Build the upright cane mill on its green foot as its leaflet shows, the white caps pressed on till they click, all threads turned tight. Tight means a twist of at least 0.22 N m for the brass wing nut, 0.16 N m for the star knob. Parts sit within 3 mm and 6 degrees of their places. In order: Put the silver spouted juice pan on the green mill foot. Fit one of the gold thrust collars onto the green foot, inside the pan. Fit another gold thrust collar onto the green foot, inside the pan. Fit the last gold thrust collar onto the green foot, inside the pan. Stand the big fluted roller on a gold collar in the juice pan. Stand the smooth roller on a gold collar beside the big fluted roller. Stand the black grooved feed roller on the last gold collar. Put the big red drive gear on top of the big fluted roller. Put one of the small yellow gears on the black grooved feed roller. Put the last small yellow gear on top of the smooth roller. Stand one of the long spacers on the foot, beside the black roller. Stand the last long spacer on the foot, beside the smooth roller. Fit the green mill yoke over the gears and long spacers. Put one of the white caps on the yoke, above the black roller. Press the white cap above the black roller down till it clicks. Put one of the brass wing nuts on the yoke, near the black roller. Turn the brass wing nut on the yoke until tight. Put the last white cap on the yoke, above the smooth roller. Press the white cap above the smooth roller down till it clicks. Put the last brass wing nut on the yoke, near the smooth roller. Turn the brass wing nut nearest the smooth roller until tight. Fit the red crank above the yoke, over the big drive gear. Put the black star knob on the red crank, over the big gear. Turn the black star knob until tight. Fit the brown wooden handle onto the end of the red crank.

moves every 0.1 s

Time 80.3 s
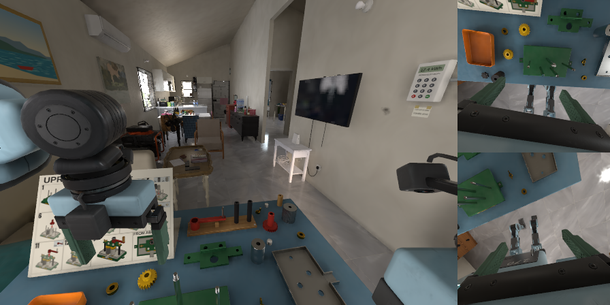C520 R537554262501600500600499500110e612515269 L459562296501600501600499500110e387518270 E500520

hold
E500506
E500519
E500529
E500526
hold
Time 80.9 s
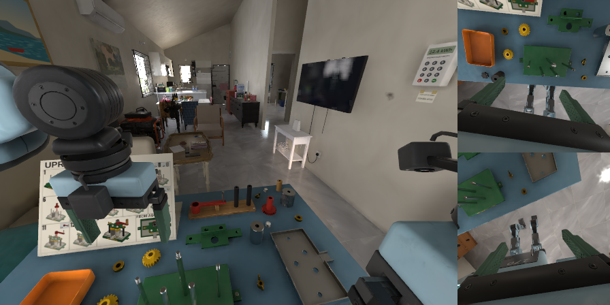C525 R537551262501600500600499500110e612513269 L459559296501600500600499500110e387516271 E500525

hold
hold
hold
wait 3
R500496499e491517519 L501495499e500513509
R500488499501500500500e478534538 L501487499e502524518
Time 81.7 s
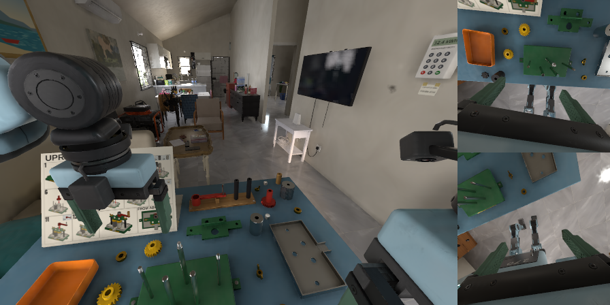C526 R537551262501600500600499500110e611516273 L459558296501600501600499500110e387518273 E500527

R500483502e469537540 L500483501501500500500e505524518
R501485502e476523524 L500486501e507520515
R501492501499500500500e489508509 L500493500499500500500e509522513
R500498500 L501499500e508519510
hold
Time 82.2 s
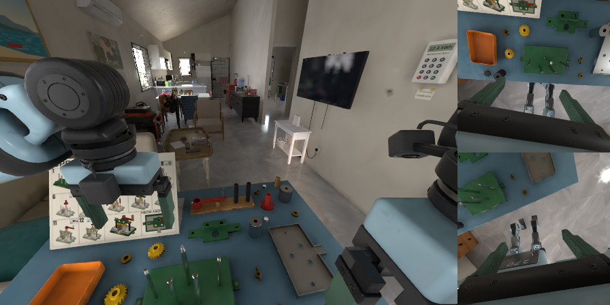C526 R537552265500600500600500500110e602534287 L459560299501600500600499500110e390537283 E500527

L500500500
hold
hold
B499502501
B496507506
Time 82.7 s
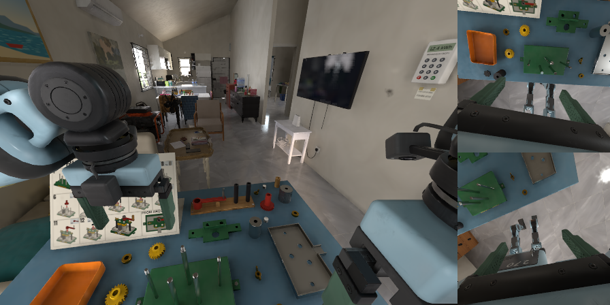C526 R537552265500600500600500500110e602534287 L459560299501600501600499500110e390538283 E500527

B493514512
L497499499500500500500 B489521518
B486527522
L498500499 B484530524
B483532526
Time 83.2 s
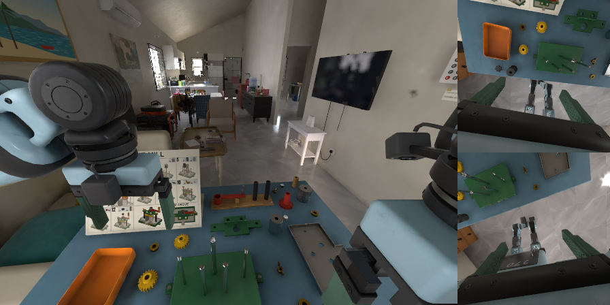C526 R537552265500600500600500500110e602534287 L459560299501600500600499500110e390537283 E500527

B483531526
B484529525
B486525521
B489520517
B493513511
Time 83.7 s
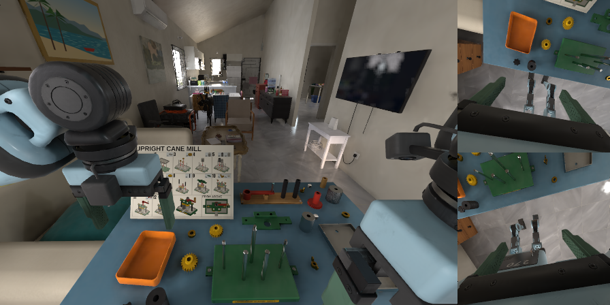C526 R538552265501600500600499500110e603534287 L459560299501600501600499500110e391538284 E500527

hold
hold
hold
L501500500
hold
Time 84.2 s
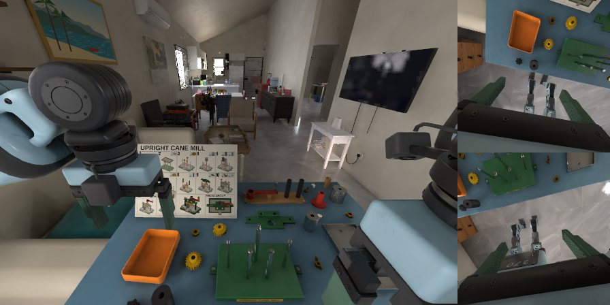C526 R537552265500600500600500500110e602534287 L459560299501600500600499500110e390537283 E500527

hold
hold
hold
hold
R500500499499500500500
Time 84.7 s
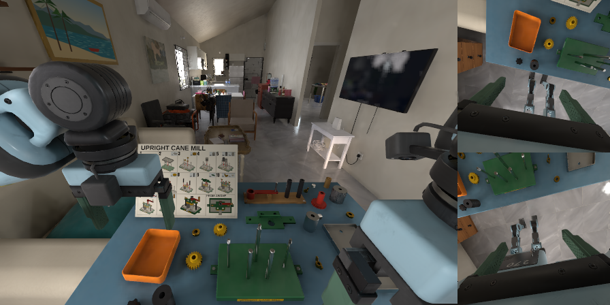C526 R537552265500600500600500500110e602534287 L459560299501600500600499500110e390537283 E500527

R500499499498501499500
R501498498496501499500
R502498497495501499500
R502498497493502498500e504498498
R502496496491503498500
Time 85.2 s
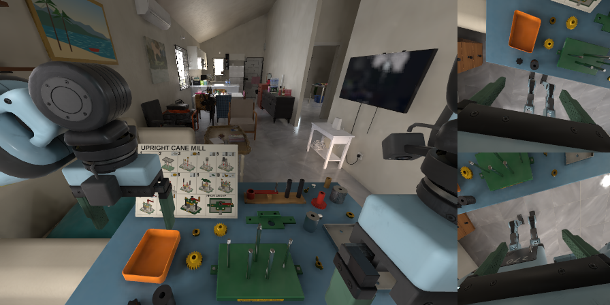C526 R538551264502600492600497498110e602533286 L459560299501600500600499500110e390537283 E500527

R503494495489503498500
R503493494488503498500e504497497
R503492494487504497500e506495496
R502490493485505497500e505496497
R501488494483506498500e504499498
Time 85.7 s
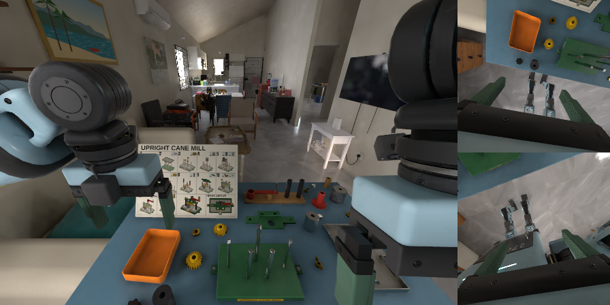C526 R540547261505595468599492492110e604532285 L459560299501600501600499500110e390537283 E500527

R501485494481506499500e504500498
R500482495480507500500e505501498
R498480495478510500500e506502497
R494478496475513501500e509505496
R490474498471516503500
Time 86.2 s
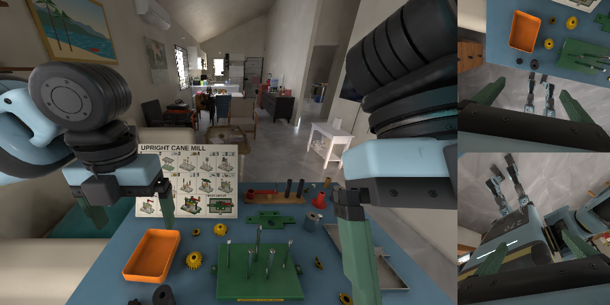C526 R538537258497574433597486479110e608533283 L459560299501600501600499500110e390537283 E500527

R486471502467521504500
R483468507463525503500e513526496
R482467515461526502500e512531496
R484467524459525500500e512531494
R487467534457523498500e514531491
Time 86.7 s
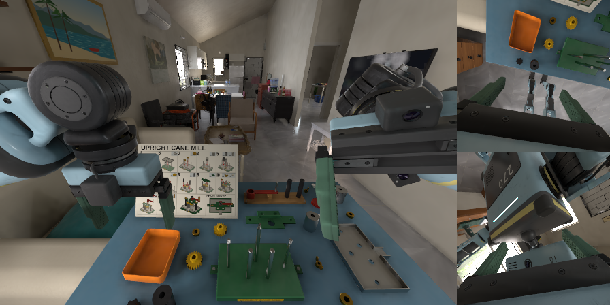C526 R530520264457517411582465454110e614546281 L459560299501600501600499500110e390537283 E500527

R492469545453522497500e514532489
R498473558450520496500e514532487
R505480568448518496500e514530484
R512490578445516497500e514530482
R519503586442513499500e514529480
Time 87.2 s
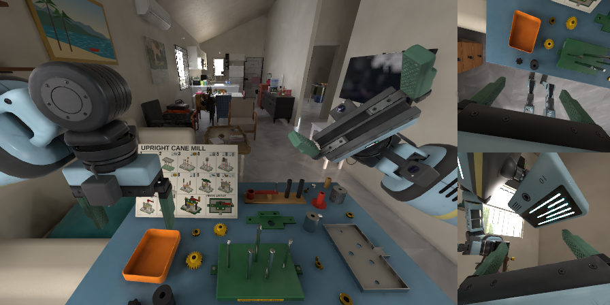C526 R530508298428451452563425482110e621562274 L459560299501600501600499500110e390537283 E500527

R526516589442511501500e513526479
R532526589442509502500e513521478
R535531581444506504500e512516480
R536531570447504507500e510510483
R535527560451503509500e509505485
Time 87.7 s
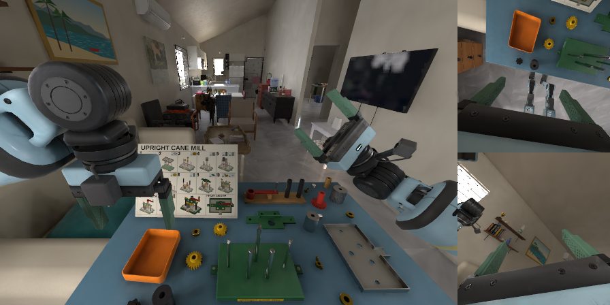C526 R547521342429436529569446549110e627572263 L459560299501600500600499500110e390537283 E500527

R535523552454502511500e508501488
R533521544457502512500e507499491
R532519537460503513500
R528518530463504513500
R522519525467505510500
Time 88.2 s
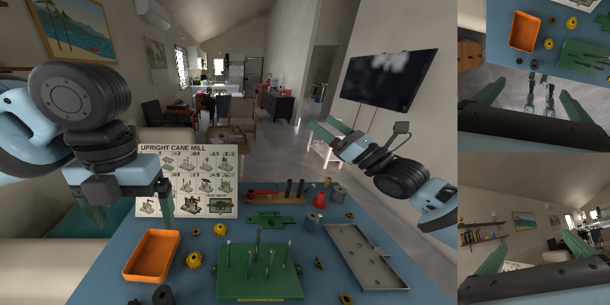C526 R565533365444464574577511563110e631571258 L459560299501600500600499500110e390537283 E500527

R516519523471506505500
R509518520476507499500
R501517516481506492500
R496515513484505487500
R493512509485504484500
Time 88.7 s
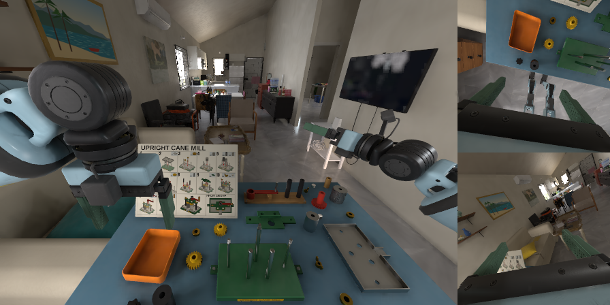C526 R569543375454502589585530544110e630566263 L459560299501600500600499500110e390537283 E500527

R491511505486502482500e491486516
R492509502487501481500e490486516
R493510499487500481500e490484515
R496510496487499482500e491483513
R499513493485499484500
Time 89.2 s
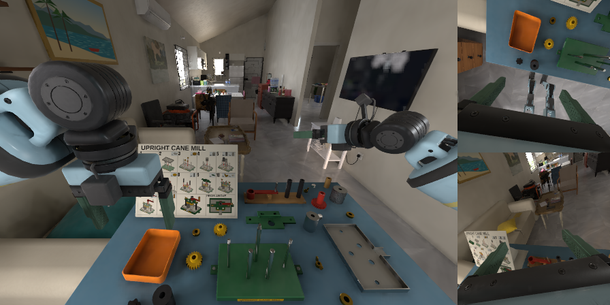C526 R565548376462538584592509538110e625558270 L459560299501600500600499500110e390537283 E500527

R503517491483500485500
R507521488481501487500
R512526486479503490500
R515529484478505492500e496488504
R518530482477506494500e498488502
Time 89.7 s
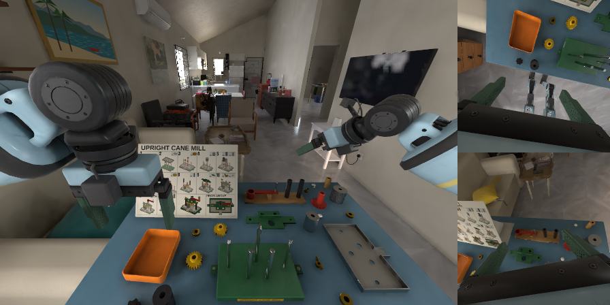C526 R570561369477573565595501532110e622551274 L459560299501600500600499500110e390538283 E500527

R520529479477507495500e498490502
R520528477477507496500e498493502
R520523477478508496500e498494501
R519520477479507496500e498495501
R517515477481507497500e498493502
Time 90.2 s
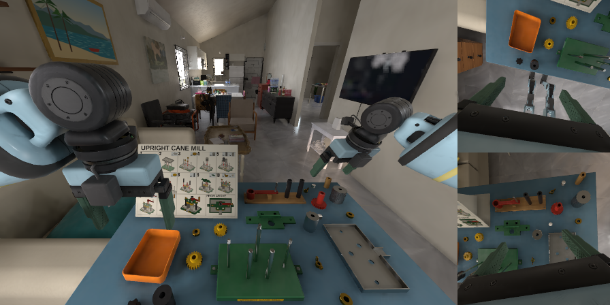C526 R581574357490594532598504518110e621547275 L459560299501600500600499500110e390538283 E500527

R516513477482507497500e498494502
R515509479484506497500e499495500
R512507480486505497500e498495502
R511505482488504497500e499496501
R510503485489504498500e498497502
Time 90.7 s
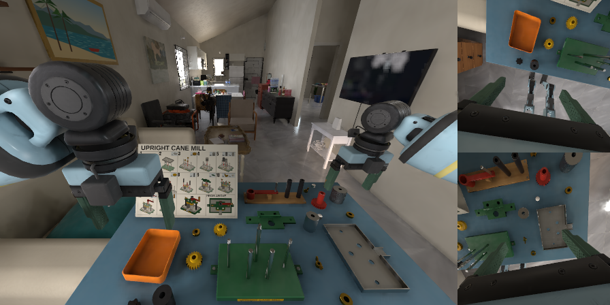C526 R589579346498600505600502506110e620544275 L459560299501600500600499500110e390537283 E500527

R508502488491503499500e499498501
R506501490493502499500e499497501
R505500491494502499500
R503499494496502499500
R502501497
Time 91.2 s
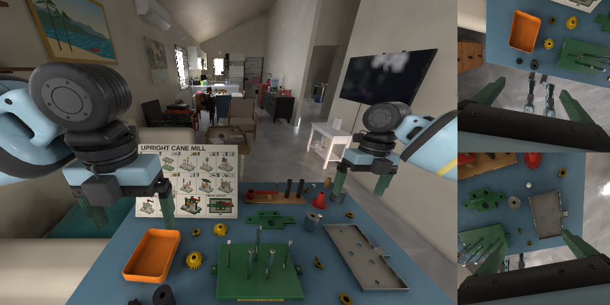C526 R592579341500600492600500500110e620544275 L459560299501600500600499500110e390538283 E500527

hold
hold
hold
R500506500500500500487
R500515500500500500460
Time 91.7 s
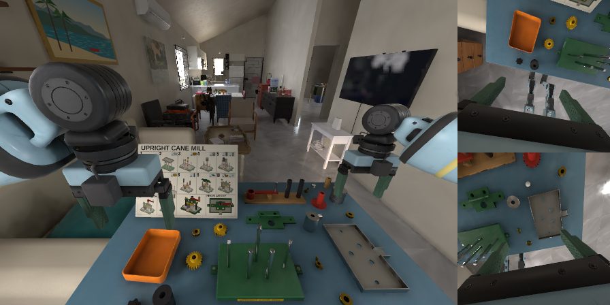C526 R592581340500600491600500500097e620544275 L459560299501600500600499500110e390538283 E500527

R500526500500500500460
R500536500500500500460
R500543500500500500460
R500544500500500500462e502515499
R500545500e502514498
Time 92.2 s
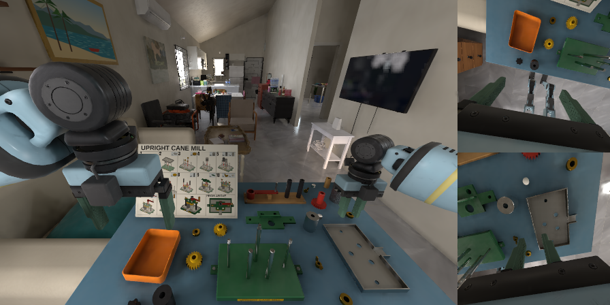C526 R592602340500600491600500500026e622552274 L459560299501600500600499500110e390538283 E500527

R500544500
R500543500
R500539501
R500530501
R500518500
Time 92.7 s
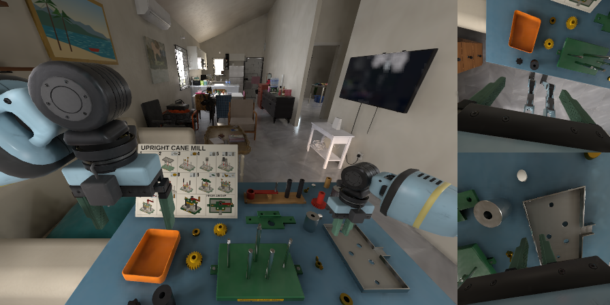C526 R592622340500600491600500501023e621561274 L459560299501600500600499500110e390537283 E500527

R500509500
hold
hold
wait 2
R499505500
R497512500
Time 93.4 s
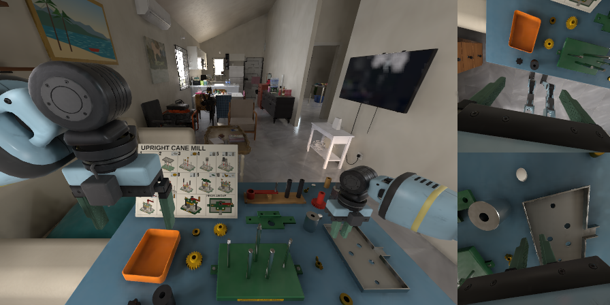C526 R592625340500600491600500501023e621562274 L459560299501600500600499500110e390537283 E500527

R497519500500499499500
R497521501
R498517501
R499511500
R500505500
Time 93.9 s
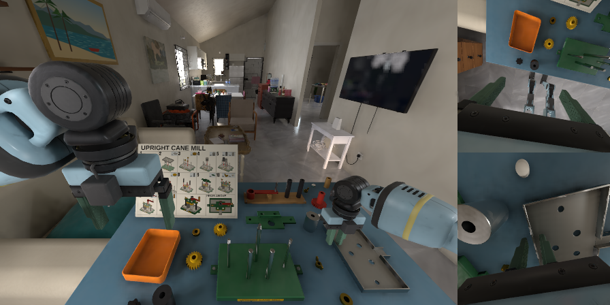C526 R591634340501600491600499502023e619566275 L459560299501600500600499500110e390537283 E500527

hold
hold
R500500500500500500477
hold
hold
hold
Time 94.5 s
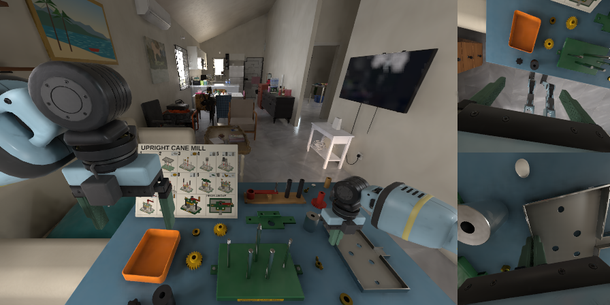C526 R591634340501600491600499502003e619566275 L459560299501600500600499500110e390537283 E500527

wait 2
E500509
E500531
E500559
E500577
E500574
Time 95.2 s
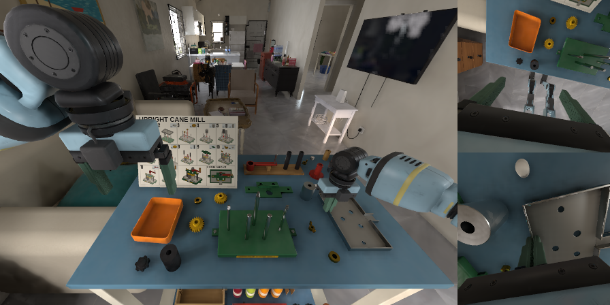C538 R591629342501600491600499502003e619562276 L459556301501600500600499500110e390533285 E500538

E500550
hold
hold
hold
hold
hold
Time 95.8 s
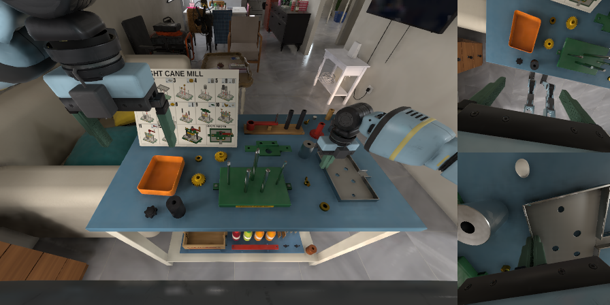C548 R591626344501600491600499502003e619558278 L459552303501600500600499500110e390529287 E500548

hold
R500494500
R499487499500501500500e502491500
R496476498499505500500
R492467496499509500500
R487464494499513499500
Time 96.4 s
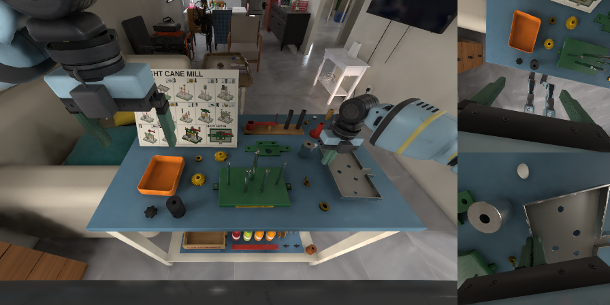C548 R589617343499600491600500494003e621554278 L459552303501600500600499500110e390529287 E500548

R484465492499517499500
R483464492500519499500
R483465492499519500500
R483465492499518500500e500485502
R482465491499518500500e499484503
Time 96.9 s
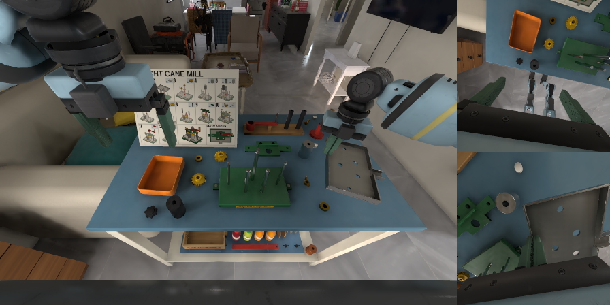C548 R580598339497600492592500461003e622547277 L459552303501600500600499500110e390529287 E500548

R483465491499518499500
R483465492499518499500
R482465492499519500500
R482466492499519500500
R482470491499518500500
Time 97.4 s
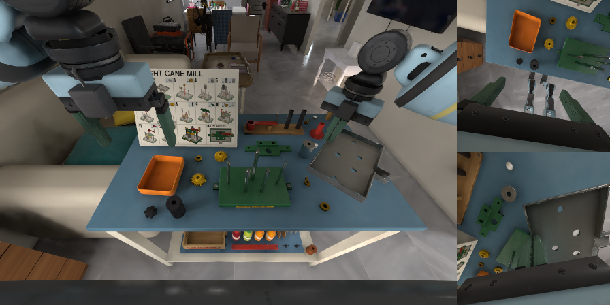C548 R570579334494600493572500431003e620540279 L459552303501600500600499500110e390529287 E500548

R479475490499517500500
R475484488499517500500
R471492486499518499500e494494505
R468496484499518500500e492494506
R465498483499518500500e490495508
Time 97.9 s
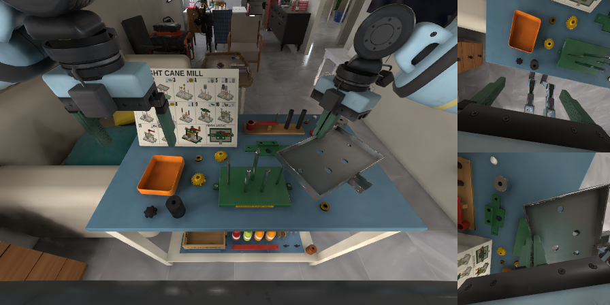C548 R556572328493600496545500411003e617536282 L459552303501600500600499500110e390529287 E500548

R466499484499518500500
R467501484498517500500
R467497484499518500500
R466499484499518500500
R470502486499515500500
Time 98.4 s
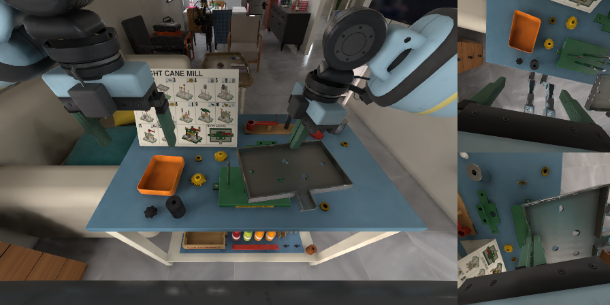C548 R537571319492600499512500401003e609534287 L459552303501600500600499500110e390529287 E500548

R478504489499512501500
R487504494499507501500
R495504497
R499503499499501500500
hold
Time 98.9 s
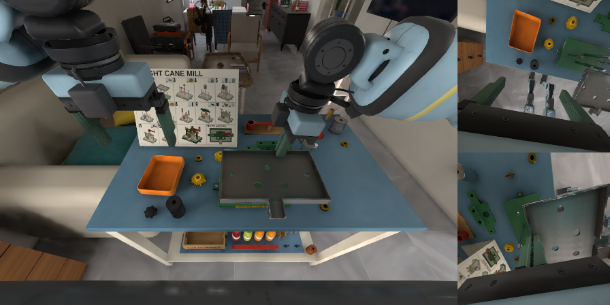C548 R531574316492600500500500400003e606535289 L459552303501600500600499500110e390529287 E500548

R500499500499500501500
hold
hold
R499499504
R499501511
